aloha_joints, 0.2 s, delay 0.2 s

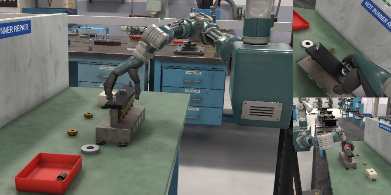R joints 119 59 -109 132 72 -65 67, 459 -115 121, -1 5 -100, 98 20 0, 78, tips 16 2 124, 21 97 125, 3 92 125, -13 90 122, -28 92 108. Torso joints 574. Base. Camera 172 1201 450, 15 -96 -24, -99 -16 2
[2.070, 1.037, -1.905, 2.300, 1.256, -1.139, 1.176, 0.81, 0.016, 0.002, 0.124, 0.021, 0.097, 0.125, 0.003, 0.092, 0.125, -0.013, 0.090, 0.122, -0.028, 0.092, 0.108, 0.574, 0.000, 0.000, 0.000]

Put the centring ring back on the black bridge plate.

[2.070, 1.037, -1.905, 2.300, 1.257, -1.139, 1.176, 0.79, 0.015, 0.002, 0.124, 0.021, 0.092, 0.126, 0.004, 0.092, 0.125, -0.012, 0.093, 0.122, -0.028, 0.094, 0.107, 0.574, 0.000, 0.000, 0.000]
